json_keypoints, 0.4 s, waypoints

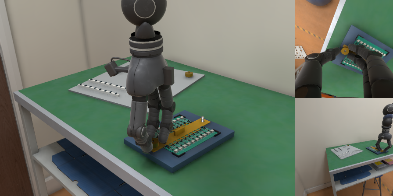R 684 -284 823, 0 0 -100, 82 57 0, 22, tips 0 -22 176, 15 22 178, -15 22 178. Camera 390 -819 1189, 43 80 -41, 87 -50 -5
{"arm": {"points": [684.1, -283.2, 943.0, 666.8, -295.6, 823.1, 701.2, -271.6, 823.0], "thumb": [0.0, -22.4, 176.1], "index": [15.2, 22.2, 178.0], "middle": [-15.2, 21.9, 178.1]}}

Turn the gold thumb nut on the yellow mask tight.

{"arm": {"points": [686.7, -285.2, 943.3, 683.1, -306.3, 823.3, 689.8, -264.2, 823.3], "thumb": [0.0, -22.9, 176.1], "index": [15.2, 22.5, 178.0], "middle": [-15.2, 22.2, 178.0]}}
